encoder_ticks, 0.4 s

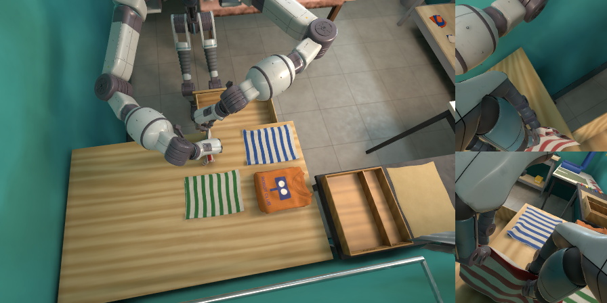R joints 95 24 -60 74 98 -85 -44, 770 -4 906, -21 -1 -98, -3 100 -1, 0, tips 21 45 155, 31 64 155, 5 63 155. L joints 115 40 -91 105 104 -55 -32, 664 -7 941, 0 0 -100, 0 100 0, 0, tips 21 -46 154, 30 -64 154, 6 -61 155. Torso joints 416. Base. Camera 1107 -4 1814, -32 8 -94, 16 99 3
3126,2325,1365,2894,3159,1083,1548,0,21,45,155,31,64,155,5,63,155,3353,2504,1014,3238,3236,1428,1685,0,21,-46,154,30,-64,154,6,-61,155,416,0,0,2048

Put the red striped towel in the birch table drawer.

3130,2363,1363,2976,3111,1146,1557,0,23,67,148,29,51,151,6,57,152,3353,2504,1014,3239,3236,1427,1686,0,23,-63,148,29,-56,151,6,-56,152,416,0,0,2048
